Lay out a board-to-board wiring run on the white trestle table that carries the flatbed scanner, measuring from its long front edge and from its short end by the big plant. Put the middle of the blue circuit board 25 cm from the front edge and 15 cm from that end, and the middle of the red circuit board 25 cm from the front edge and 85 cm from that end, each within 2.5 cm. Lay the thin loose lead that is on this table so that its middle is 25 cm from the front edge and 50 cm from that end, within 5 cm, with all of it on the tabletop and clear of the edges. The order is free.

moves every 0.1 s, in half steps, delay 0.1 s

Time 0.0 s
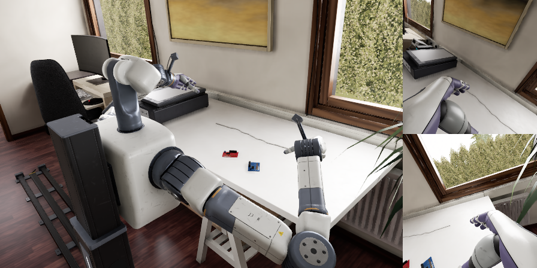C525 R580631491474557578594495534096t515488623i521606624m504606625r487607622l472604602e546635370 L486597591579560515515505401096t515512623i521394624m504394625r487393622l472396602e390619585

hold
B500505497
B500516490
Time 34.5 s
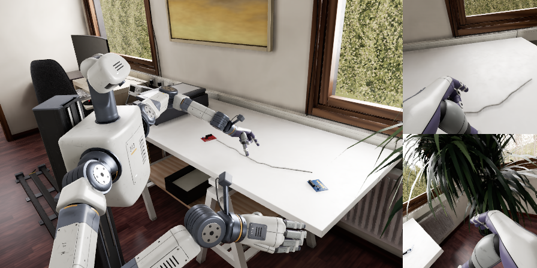C525 R536631396541557571588495453096t515488623i521606624m504606625r487607622l472604602e423635341 L548671571540587470439501421068t515510624i515397624m506456574r490460566l479461560e448613615

L454466485
L467478490
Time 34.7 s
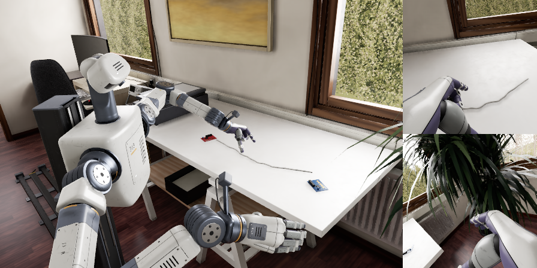C525 R536631396541557571588495453096t515488623i521606624m504606625r487607622l472604602e423635341 L542666570540587470439501421071t515512623i515395624m506456574r490460566l479461560e445607616

L479486493
hold
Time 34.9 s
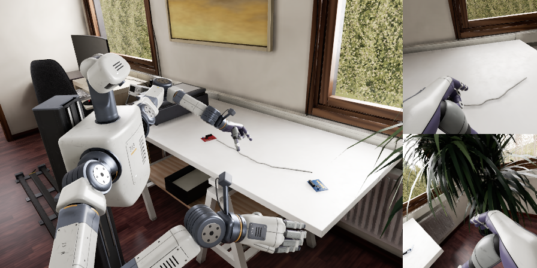C525 R536631396541557571588495453096t515488623i521606624m504606625r487607622l472604602e423635341 L538663569540587470439501421072t515512623i515395624m506456574r490460566l479461560e443604616

hold
L500500500
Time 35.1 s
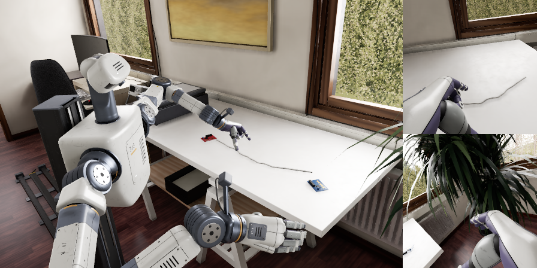C525 R536631396541557571588495453096t515488623i521606624m504606625r487607622l472604602e423635341 L537663568540587470439501421072t515512623i515395624m506456574r490460566l479461560e442603616

hold
hold
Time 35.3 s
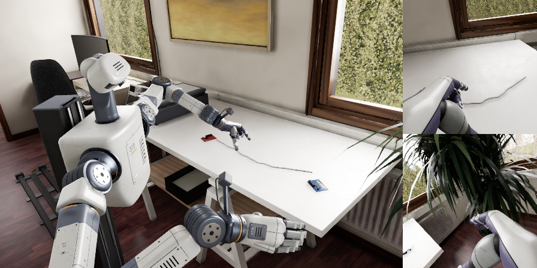C525 R536631396541557571588495453096t515488623i521606624m504606625r487607622l472604602e423635341 L537663568540587470439500421072t515512623i515395624m506456574r490460566l479461560e442603617

hold
hold
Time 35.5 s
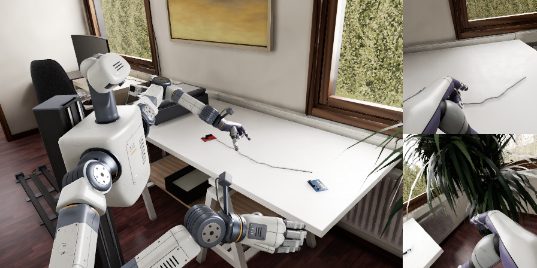C525 R536631396541557571588495453096t515488623i521606624m504606625r487607622l472604602e423635341 L537662568540587470439500421072t515512623i515395624m506456574r490460566l479461560e442602617

hold
hold
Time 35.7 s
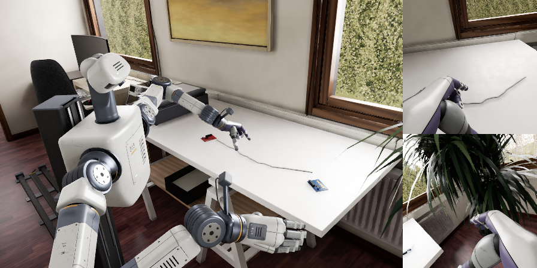C525 R536631396541557571588495453096t515488623i521606624m504606625r487607622l472604602e423635341 L537662568540587470439500421072t515512623i515395624m506456574r490460566l479461560e442602617

hold
hold
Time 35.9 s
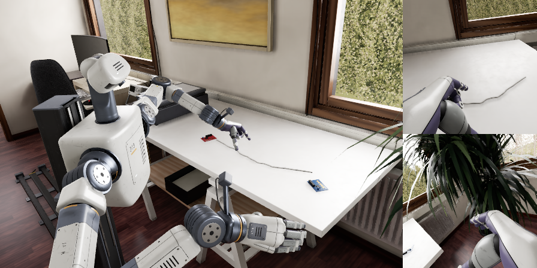C525 R536631396541557571588495453096t515488623i521606624m504606625r487607622l472604602e423635341 L537662568540587470439500421072t515512623i515395624m506456574r490460566l479461560e442602617

done
